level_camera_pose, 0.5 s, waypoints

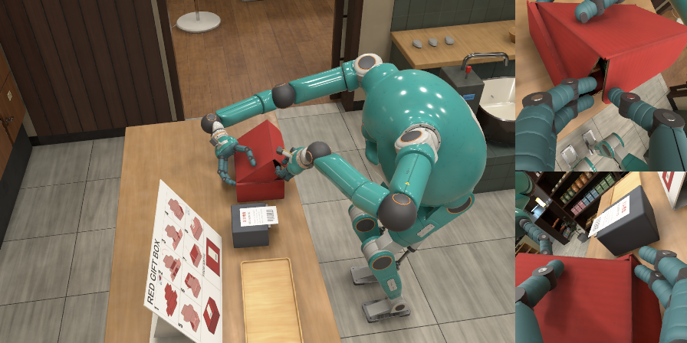R -96 1111 1288, 46 26 -85, -76 60 -24, 81, tips 0 -51 145, 12 49 147, -12 46 147. L 42 1082 1279, -41 69 60, 39 -46 79, 13, tips 0 16 144, 12 -13 145, -12 -15 146. Base. Camera 1218, -3 65 76, 100 4 0
R476778572546526415424560476081t500500500i500500500m500500500 L510770570459569560539454579013t500500500i500500500m500500500 B500500500

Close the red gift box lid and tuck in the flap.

R476777572546525415424561477078t500501500m500495499 L507773567464580547529462587049t500524502i500484502m500486501
